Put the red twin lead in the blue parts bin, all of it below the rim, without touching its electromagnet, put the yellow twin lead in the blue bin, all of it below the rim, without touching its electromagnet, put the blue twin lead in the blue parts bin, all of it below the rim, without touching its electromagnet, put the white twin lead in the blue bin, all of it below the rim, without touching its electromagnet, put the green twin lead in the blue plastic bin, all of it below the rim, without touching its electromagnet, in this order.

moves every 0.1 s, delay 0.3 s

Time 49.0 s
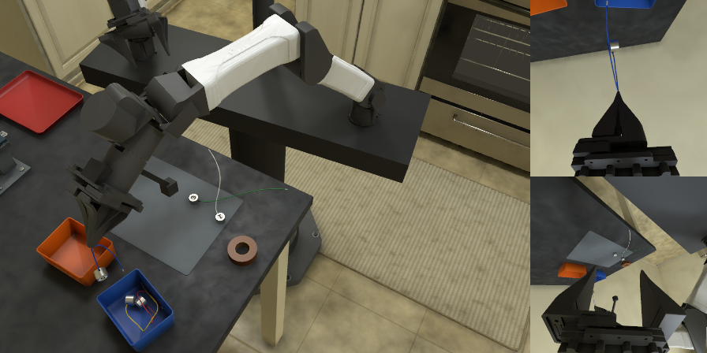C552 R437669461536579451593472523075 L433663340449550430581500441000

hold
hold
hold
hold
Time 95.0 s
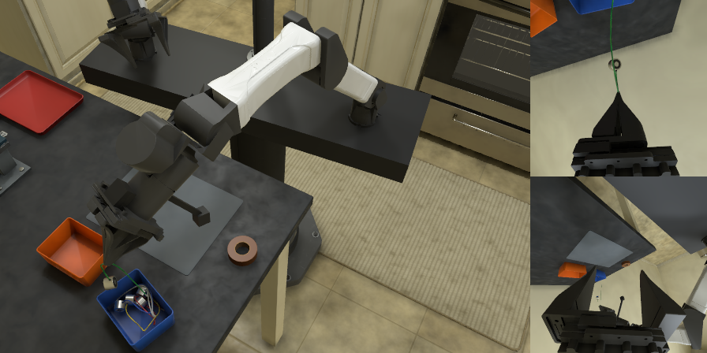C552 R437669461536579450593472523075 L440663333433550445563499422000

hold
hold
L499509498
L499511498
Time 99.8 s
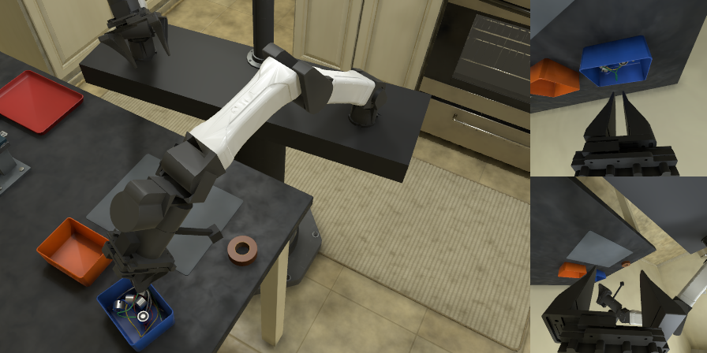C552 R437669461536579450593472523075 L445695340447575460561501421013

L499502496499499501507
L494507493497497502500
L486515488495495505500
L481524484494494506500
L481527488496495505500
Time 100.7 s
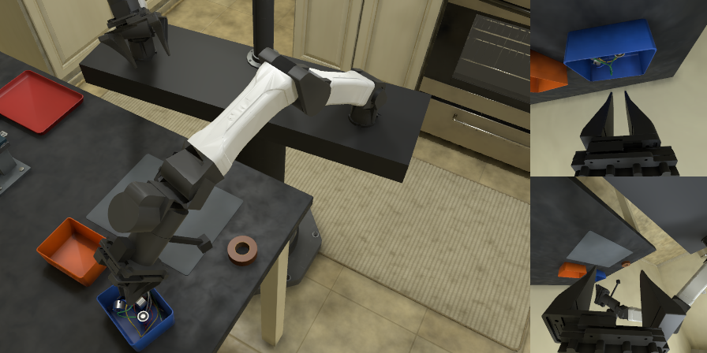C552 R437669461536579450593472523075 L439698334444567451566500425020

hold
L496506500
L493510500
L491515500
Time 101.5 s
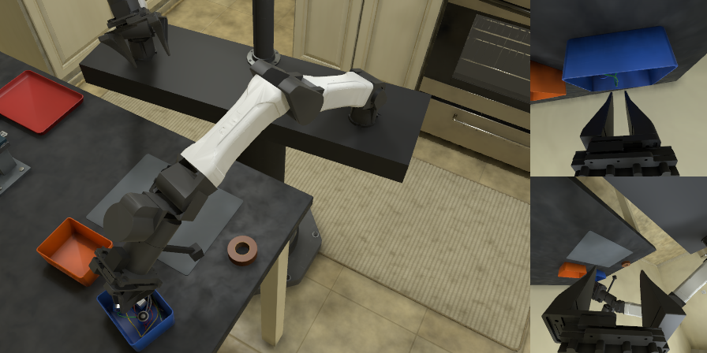C552 R437669461536579451593472523075 L435705334444566450567500426020

L498506500
hold
hold
L500506501501500499480
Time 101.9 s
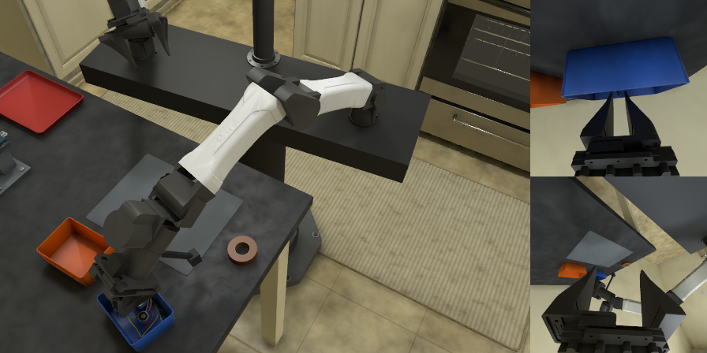C552 R437669461536579450593472523075 L433708334444565449567500426020

hold
L498505503
L499503502500500500500
hold
L501509500
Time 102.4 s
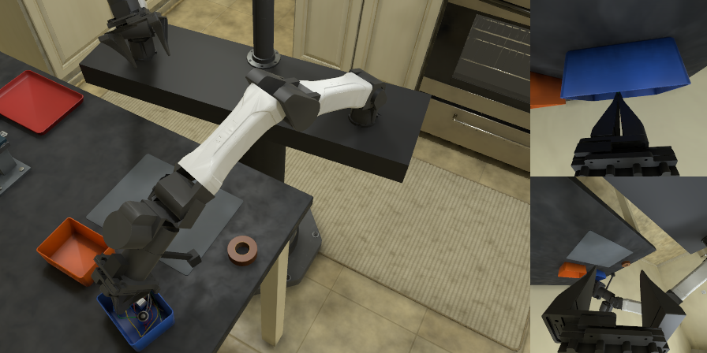C552 R437669461536579450593472523075 L433709333444566450567500426000

L502511498
L502513498
L504515496
hold
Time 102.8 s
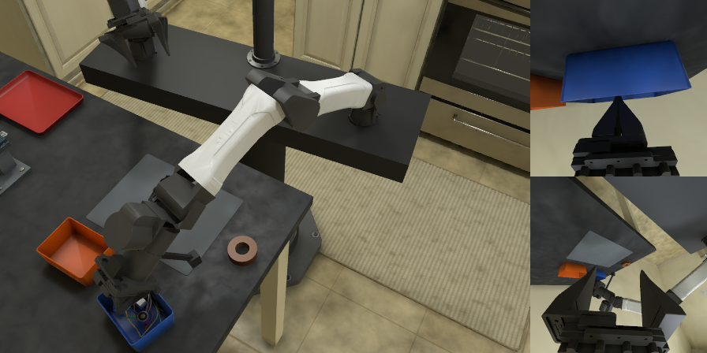C552 R437669461536579450593472523075 L434710333444565449567500426000

hold
hold
L503508499501500499513
hold
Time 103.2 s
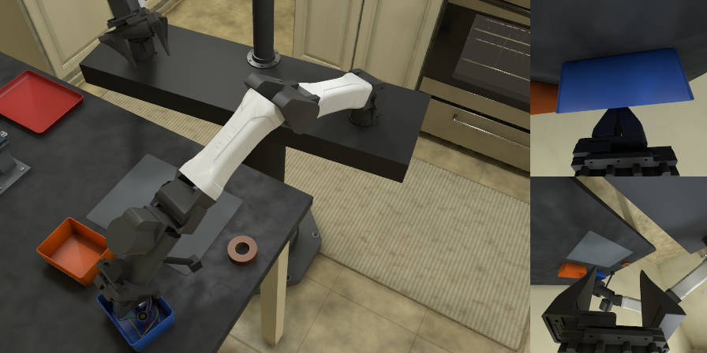C552 R437669461536579450593472523075 L434712332443565449567500426000

hold
hold
L504504499
L505501501
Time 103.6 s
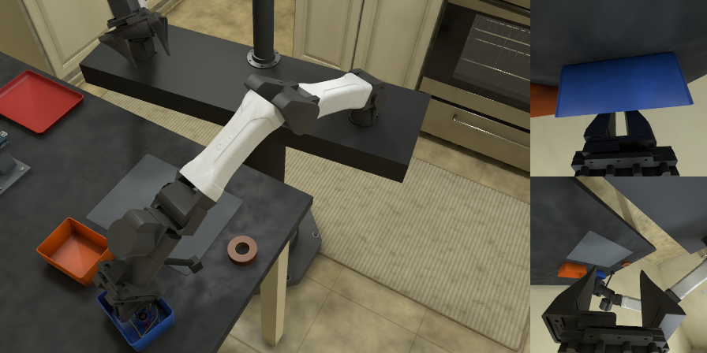C552 R437669461536579450593472523075 L434713332443565449567500426013

L508496504
L511483507502500498500
L513469510502500497500
L514456512503500495500
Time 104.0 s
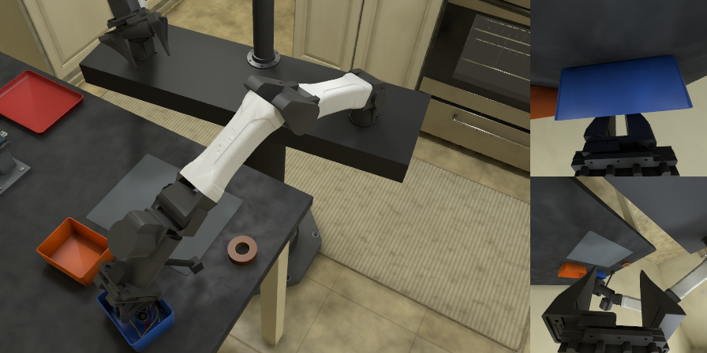C552 R437669461536579450593472523075 L434713332443565449567500426013

L518448512504499494500
L520453513505499495500
L519465514504500496500
L511480511
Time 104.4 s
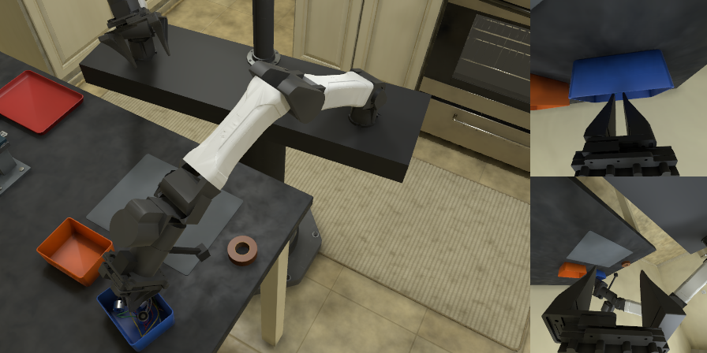C552 R437669461536579451593472523075 L438706337446569452567500425013

hold
hold
hold
L506495504501500498540
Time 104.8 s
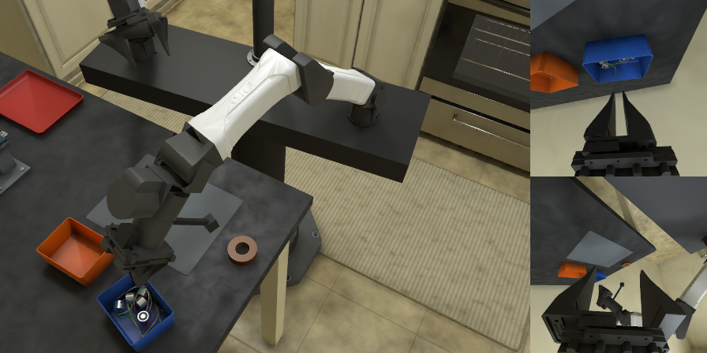C552 R437669461536579450593472523075 L444693341450574455567500426013

L510490508502499497540
L518481513504497496540
L523473518506496494532
L524467524507497493500
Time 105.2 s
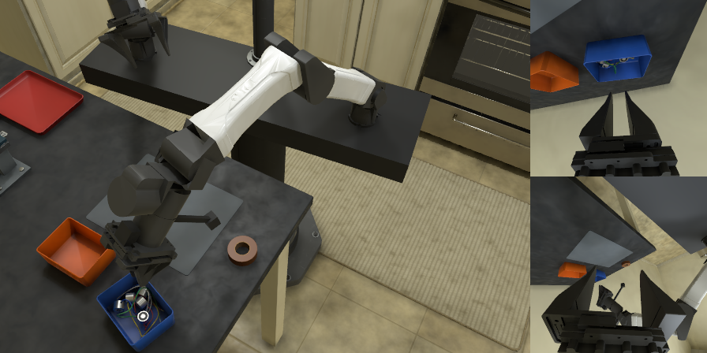C552 R437669461536579450593472523075 L445692342451575456567500426032

L526467522506496493500
L521472518504497495500
L513479511503498497500
L505486506
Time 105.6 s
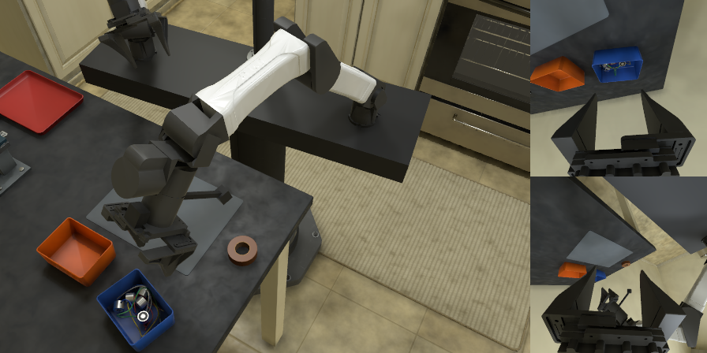C552 R437669461536579451593472523075 L453684349459582461570500428075

L500490504
hold
hold
hold
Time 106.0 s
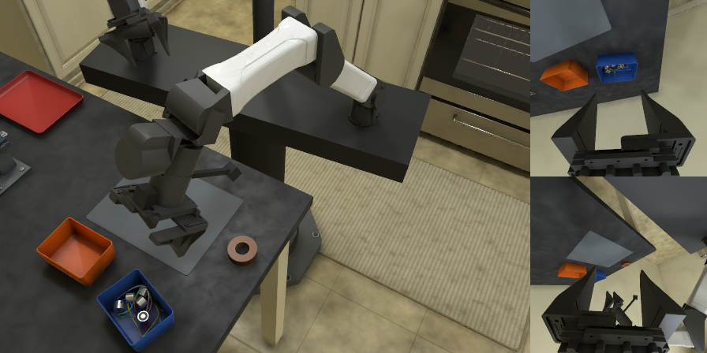C552 R437669461536579451593472523075 L458678353464586463571500430075

hold
hold
hold
hold
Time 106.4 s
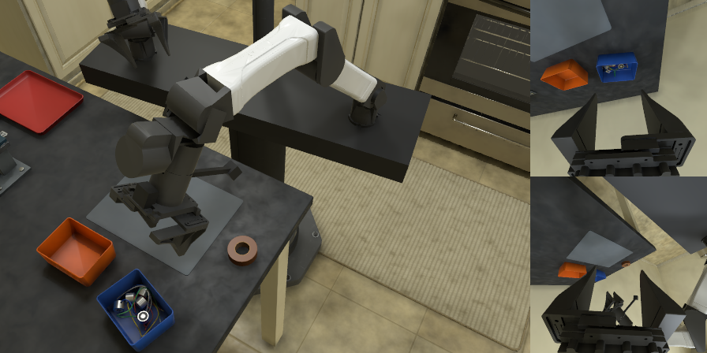C552 R437669461536579450593472523075 L458678353464586463571500430075

hold
hold
hold
hold
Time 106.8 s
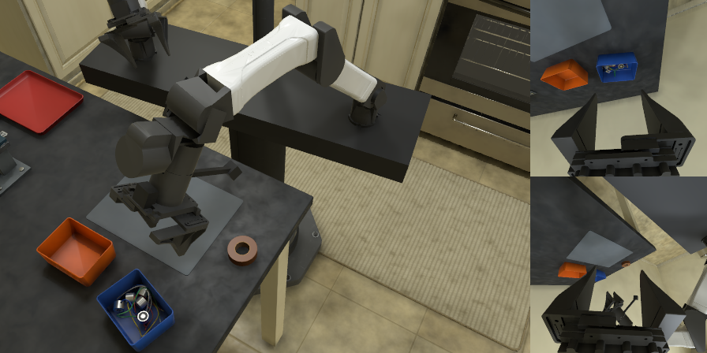C552 R437669461536579450593472523075 L458678353464586463571500430075

done
